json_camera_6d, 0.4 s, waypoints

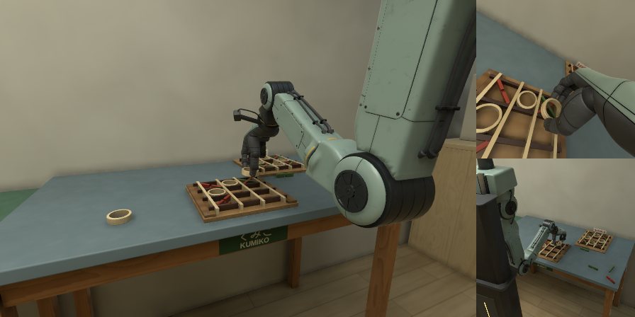R 40 30 771, -9 96 26, -15 -27 95, 48, tips 20 21 148, 31 88 150, 8 89 150, -13 51 71. Base. Camera 278, 0 -98 -22
{"arm": {"position": [0.040, 0.030, 0.771], "rotation": [-0.984, -0.046, -0.173, -0.155, -0.270, 0.950], "gripper": 0.048, "thumb": [0.020, 0.021, 0.148], "index": [0.031, 0.088, 0.150], "middle": [0.008, 0.089, 0.150], "ring": [-0.013, 0.051, 0.071]}, "base": [0.000, 0.000, 0.000]}

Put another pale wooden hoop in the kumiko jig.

{"arm": {"position": [0.055, 0.055, 0.743], "rotation": [-0.983, -0.055, -0.175, -0.154, -0.267, 0.951], "gripper": 0.033, "thumb": [0.020, 0.026, 0.148], "index": [0.031, 0.086, 0.149], "middle": [0.008, 0.085, 0.149], "ring": [-0.013, 0.051, 0.071]}, "base": [0.000, 0.000, 0.000]}
